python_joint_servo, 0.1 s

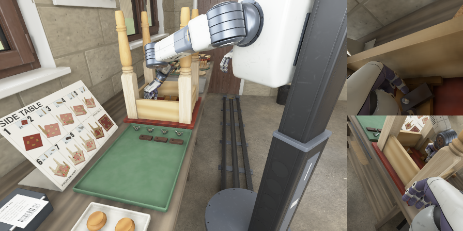R joints 30 49 -20 96 94 -91 -53, 477 -277 965, -12 7 -99, 17 98 5, 60, tips 15 9 124, 21 84 125, 4 85 126, -13 85 122, -28 87 109. L joints 70 14 -100 51 51 -85 124, 661 215 814, 0 0 -100, -25 -97 0, 16, tips 15 -26 124, 16 -68 125, 6 -45 63, -10 -43 56, -22 -42 51. Torso joints 756. Base. Camera -342 644 1284, 76 -45 -47, -52 -85 -3
right.servo_j([0.521, 0.860, -0.357, 1.671, 1.634, -1.593, -0.926])
right.gripper.move(0.060)
right.move_thumb(0.015, 0.009, 0.124)
right.move_index(0.021, 0.084, 0.125)
right.move_middle(0.004, 0.085, 0.126)
right.move_ring(-0.013, 0.085, 0.122)
right.move_little(-0.028, 0.087, 0.109)
left.servo_j([1.226, 0.250, -1.751, 0.892, 0.888, -1.486, 2.167])
left.gripper.move(0.016)
left.move_thumb(0.015, -0.026, 0.124)
left.move_index(0.016, -0.068, 0.125)
left.move_middle(0.006, -0.045, 0.063)
left.move_ring(-0.010, -0.043, 0.056)
left.move_little(-0.022, -0.042, 0.051)
torso.move(0.756)
base.move(0.000, 0.000, 0.000)

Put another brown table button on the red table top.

right.servo_j([0.521, 0.860, -0.356, 1.670, 1.635, -1.593, -0.927])
right.move_middle(0.004, 0.084, 0.126)
right.move_ring(-0.013, 0.086, 0.122)
left.servo_j([1.242, 0.233, -1.747, 0.887, 0.885, -1.486, 2.132])
left.gripper.move(0.017)
left.move_thumb(0.015, -0.024, 0.124)
left.move_index(0.015, -0.069, 0.125)
left.move_middle(0.006, -0.044, 0.069)
left.move_ring(-0.010, -0.040, 0.060)
left.move_little(-0.022, -0.040, 0.054)
